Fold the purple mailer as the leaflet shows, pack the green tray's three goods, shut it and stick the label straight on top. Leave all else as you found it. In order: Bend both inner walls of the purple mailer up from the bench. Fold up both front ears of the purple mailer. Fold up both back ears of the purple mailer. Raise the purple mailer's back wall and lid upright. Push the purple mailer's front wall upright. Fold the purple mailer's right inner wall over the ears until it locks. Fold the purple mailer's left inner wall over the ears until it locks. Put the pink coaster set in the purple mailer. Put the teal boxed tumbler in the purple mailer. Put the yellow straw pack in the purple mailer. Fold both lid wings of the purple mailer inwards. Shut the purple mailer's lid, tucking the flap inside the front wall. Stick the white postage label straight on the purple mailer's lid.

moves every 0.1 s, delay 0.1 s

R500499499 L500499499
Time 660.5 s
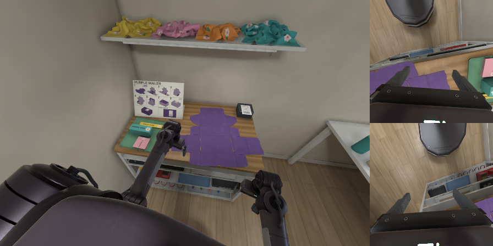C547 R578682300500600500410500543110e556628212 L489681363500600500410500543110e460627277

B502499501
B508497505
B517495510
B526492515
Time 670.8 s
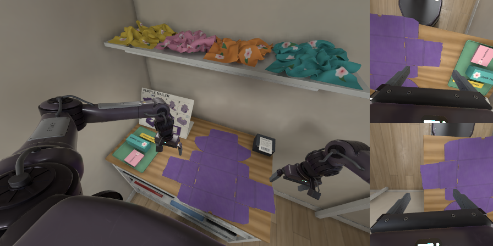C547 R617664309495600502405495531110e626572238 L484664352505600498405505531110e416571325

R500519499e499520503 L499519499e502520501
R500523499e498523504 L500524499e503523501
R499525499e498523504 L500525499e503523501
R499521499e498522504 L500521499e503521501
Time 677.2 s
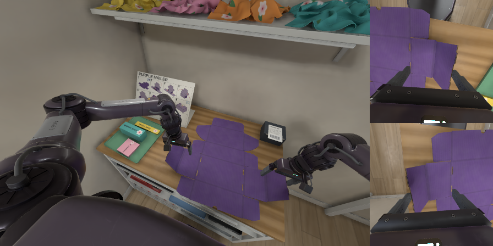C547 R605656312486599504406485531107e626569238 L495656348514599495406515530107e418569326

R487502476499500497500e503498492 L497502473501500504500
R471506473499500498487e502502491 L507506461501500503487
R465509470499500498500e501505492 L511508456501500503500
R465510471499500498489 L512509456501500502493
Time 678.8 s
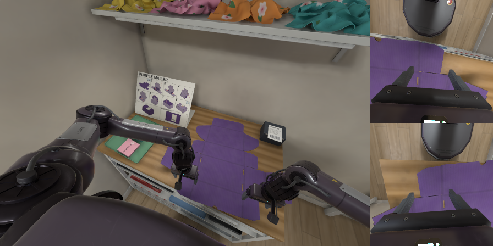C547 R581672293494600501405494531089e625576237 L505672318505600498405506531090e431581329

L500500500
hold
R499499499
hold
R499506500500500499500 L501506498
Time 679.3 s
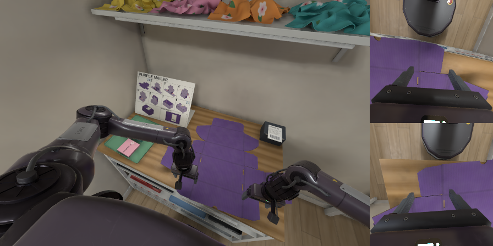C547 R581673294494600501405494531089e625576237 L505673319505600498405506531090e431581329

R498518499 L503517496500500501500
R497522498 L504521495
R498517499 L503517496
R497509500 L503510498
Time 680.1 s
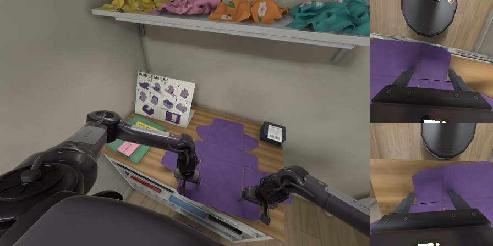C547 R579681294496600501405496531089e622581239 L508681317504600499405504531091e437586328

R495500501
R494495501501500500500 L506495498500500499500
R493486501500500498500 L507486497501500501500
R490478503499500496500 L510478496501500504500e522491509
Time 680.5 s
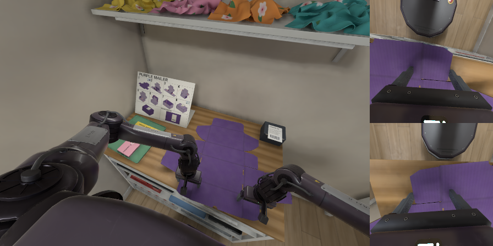C547 R578681294498600501405498531091e622581241 L508681317502600499405502531092e439586328

R485476505498500495500e492492524 L514475494502500505500e533486512
R490484503500499499500e497491514 L509484497501500501500e516487508
R504500498503499506500 L495501501498500493500
R512514495503500509500 L487514504497500490500
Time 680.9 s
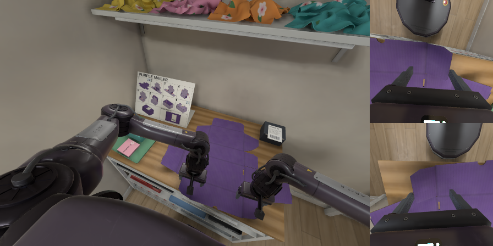C547 R576673295504600499405504531090e621577244 L511673316496600501405496531091e443581332

R509520496502500507500 L489519502498500493500e472508490
R500515499502500504500 L498515499499501496500
R492504502501500503500 L508504497499500497500
R487490504501500504500 L513490496499500496500
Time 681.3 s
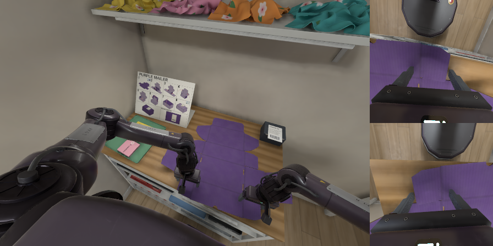C547 R579680294495600502405495531089e623579239 L508680317505600498405505531090e436584329

R484479505502500505500 L516479494498500495500
R477474506503500506500 L522474492498500493500
R471476508503499507500 L528476490498500492500
R469483509503499509483 L531482489497500491483
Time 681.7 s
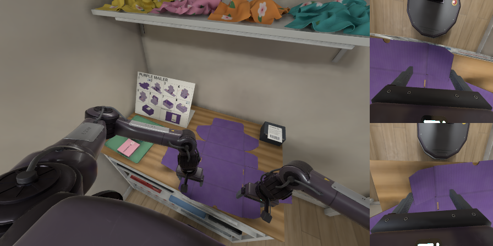C547 R574672296491600503406490532091e624577240 L512673316509600497405509530092e437582330

R473486509503500511500 L528485491496500490500
R476494507504500513460 L523494491496500487460
R480508504505500514460e501506490 L518509491496500485460
R483519503505500513460 L514519493496500486460
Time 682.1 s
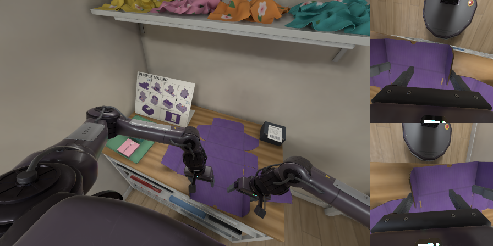C547 R561668300473596509409472530079e623579237 L525668311527596491409528529084e434585328

R486523504504500510462 L513522495497500489460
R490518503502500507500 L510517497498500493472e498507496
R495507501 L505508498
R501498500504501498500 L499498501504499500500
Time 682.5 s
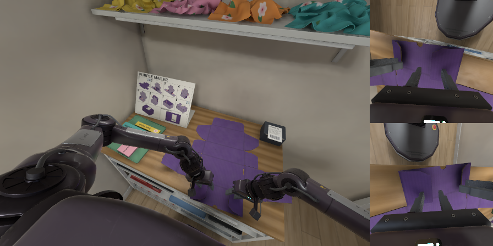C547 R556675301461591513413459528033e622583236 L530675310539591487413541528051e433588326

R507490500508503492500 L493490503511497502500
R511486498511504488500 L489486505516496503500
R513485498512504487500 L489486506517496503500
R513488497512504487500 L488488506517496503500
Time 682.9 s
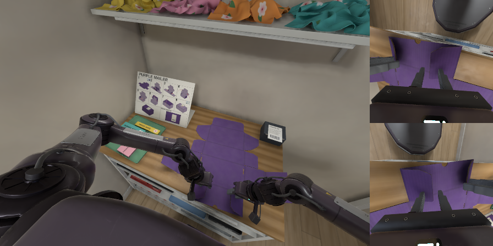C547 R559672301471593523410465527033e624581231 L528672311537593502411535531035e431587326

R514493496512504487500 L485492505517496503500
R515497493512504487500 L483497503517496503500
R515498491513504488500 L482499502518496503500e501501500
R514499489513504488500e503497480 L481499501518496503500e504497502
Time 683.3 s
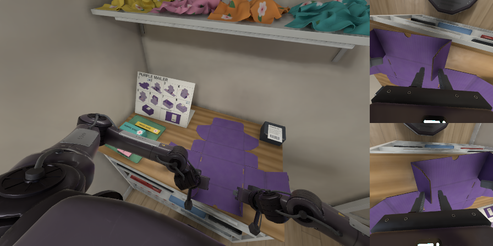C547 R566669299494590544406480528033e627579220 L521669314531590531408521532035e430587325

R514499490512504488500 L482499500517496503500e509495506
R513504492510504489487 L485505500513497503486e519491511
R507516495506502493500 L492517501508498502500
R502519499 L497520501504499501500
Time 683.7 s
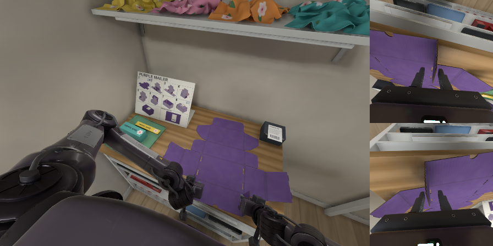C547 R572670295511582557405491531033e627580217 L514670314525582552405509531035e438583330

R500511501 L499511500
hold
hold
R498498499500501500480 L498499498500500500480
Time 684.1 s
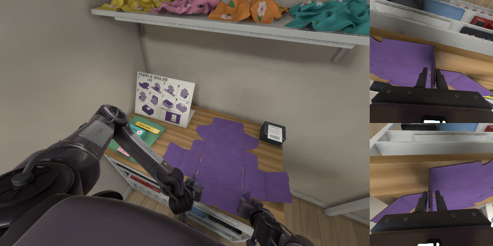C547 R572675295512581558405492530020e626582217 L514675314524581554405508531021e441583331

R499499499
hold
hold
hold
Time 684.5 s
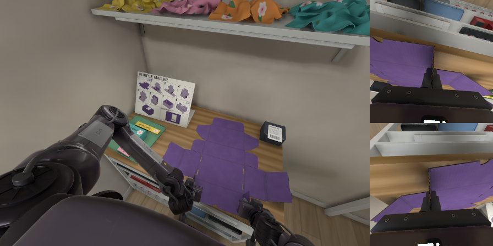C547 R572675295512581558405492531002e626582218 L514675314524581554405508531003e441583331

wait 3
R499500501498500501500 L501499499497500500500
R499499502493499503500 L502498501492500502500e476515487
R499498503489499504500 L502497502488500503500
R499497504486500505500 L501497504485500504500e479525479
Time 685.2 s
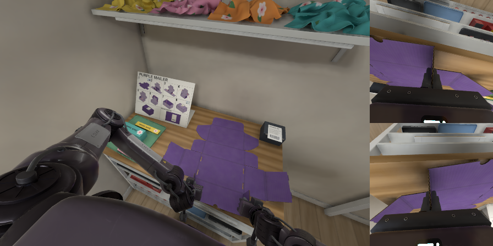C547 R573674296511584554405492531002e626581218 L514674315523584550405508530003e436586329

R499497504484500506500 L501497504483500505500e494520485
R500497505483500506500 L501497505482500505500
R501498505483500506500 L501498505482500505500
R501498504483500506500 L501499505482500506500
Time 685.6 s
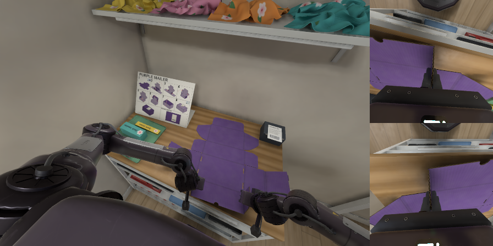C547 R573673299504594533406493533002e625583227 L515673317517594530405508529003e432594323

R501498504482500506500 L501499504482500506500e515494509
R501499504482500506500 L500500504482499506500e516489512
R501500504483500506500e489496533 L500501504482499506500e517487513
R501501504483500506500e488492536 L500502504482500506500e519488512
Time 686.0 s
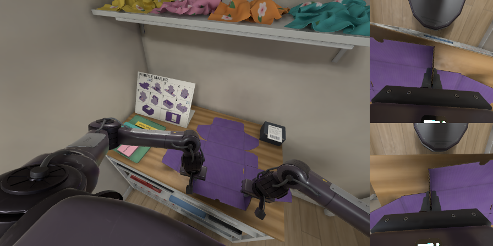C547 R574671300496600508407493535002e621583239 L516671319509600504404507527003e438591326

R501502504483500505500e485490537 L500502504483500506500e521488510
R501503504483500505500e482491537 L500503504483500506500e524489509
R501504504483500505500e478492537 L500504504483500506500e527490508
R501505504483500505500e473493538 L500505504483500506500e530491506
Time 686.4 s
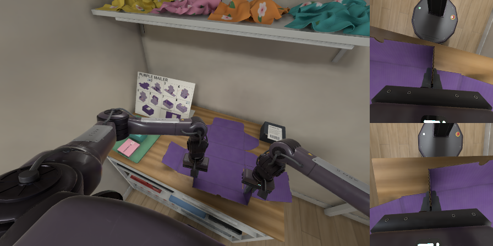C547 R575670303487597482407494537002e616578255 L517670322500598478403506525003e446585331

R500505503484500505524e468490540 L500506503484500506523e533491505
R500505502490500503500e476492528 L500505501489499504500e525495502
L499505499
R499504498 L498505497500500501500
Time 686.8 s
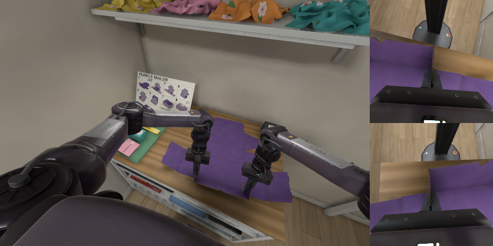C547 R575670305480590460408496538002e604574269 L517670324494590456403504524003e457581333

L498505497
hold
hold
hold
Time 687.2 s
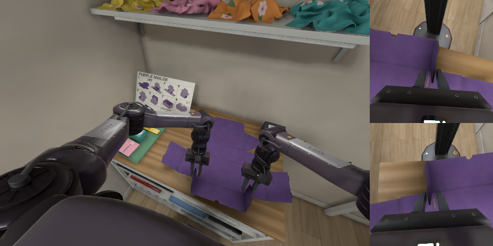C547 R575671304480590461408496538026e604574269 L517671323493590456403504524026e457581332

R500498500500500500503 L500498500500500500504
R504485508504500498500e502485503 L501485509504500499500e499484506
R509469518508499497522e509466502 L503469520509501497523e494465511
R515471529511499497500e503462507 L505471532511502496500e500460511
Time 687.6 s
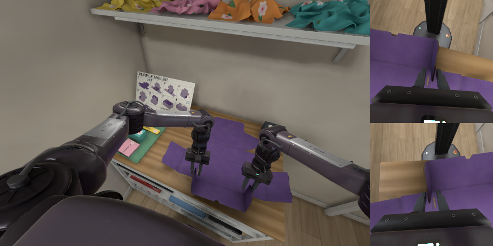C547 R576669306481591463407496538026e605571268 L517669325493591459403504524030e457578333

R520485537511499496540e491470513 L505485542511502497526e510465507
R524495544511498496528e484484516 L507495550511501497500e514476503
R526499547511498496534e481496515 L507499554511501496527e513488501
R525502545511499496500 L506502552511501496500e513496500
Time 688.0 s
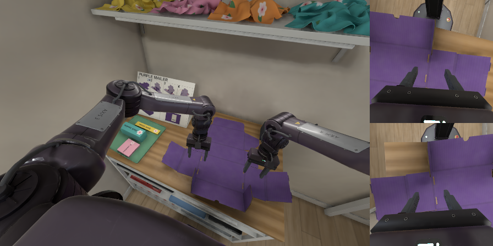C547 R585661323487597478406495535069e604558273 L520661344497597475404504527069e459563337

R523506541512499496500 L505506547512502496500e513501500
R519519528512498496500 L501519534512502497500e506508497
R514533513511498496500 L497533518512501497500e499516497
R507528502508499497500 L497528506508501498500
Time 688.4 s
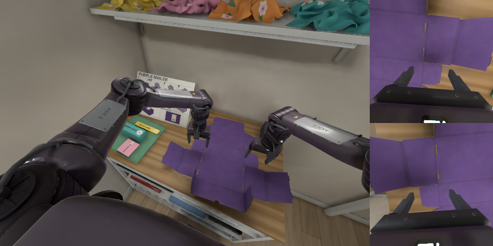C548 R595665340493600495405495532090e598560276 L522665364502600491405505530089e462563336

R502512498
L499501498501500499500
L499500498
hold
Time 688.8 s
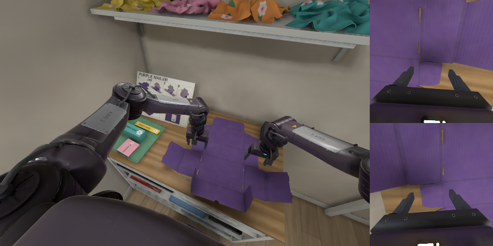C547 R597672342495600502405495531090e600564275 L521672366504600498405505531089e460566336

hold
L499499498
R499500496 L499498497
hold
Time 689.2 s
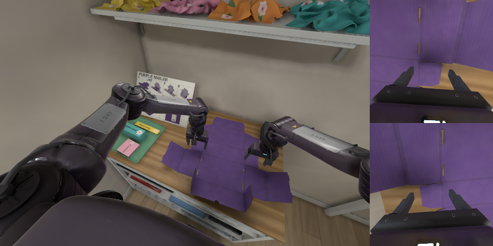C548 R597672341496600502405495531090e600564275 L521672366505600498405505531089e460566336

hold
hold
R500511502500501500500 L504512503
R501523505 L507524506
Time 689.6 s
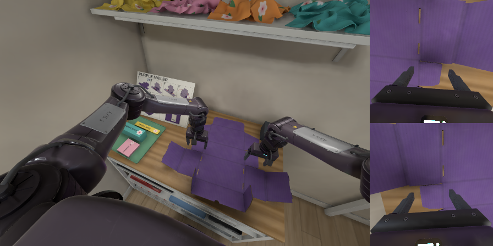C547 R597673341496600502405495531090e600564274 L521673366505600498405505531089e460566336

R500522503 L506523503
R498513501 L503514500
R496505499501500500500 L503505497
R493500499 L504501496
